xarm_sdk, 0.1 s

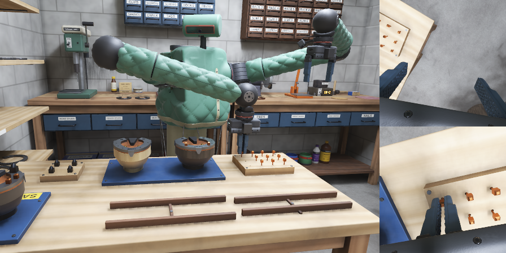R 689 -154 873, 0 0 -100, 28 96 0, 8. L 734 148 1141, 0 0 -100, 0 100 0, 110. Base. Camera 1479 -758 1198, -87 42 -24, 43 90 2
right.set_servo_cartesian([688.9, -153.6, 872.7, 179.7, 0.1, 163.8])
right.set_gripper_position(58)
left.set_servo_cartesian([734.5, 148.2, 1140.7, 179.9, -0.1, -180.0])
left.set_gripper_position(850)
base.move(0.0, 0.0, 0.0)

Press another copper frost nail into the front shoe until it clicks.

right.set_servo_cartesian([689.9, -156.3, 905.2, 179.7, 0.2, 163.9])
right.set_gripper_position(0)
left.set_servo_cartesian([734.6, 148.1, 1140.6, 179.9, -0.1, -180.0])
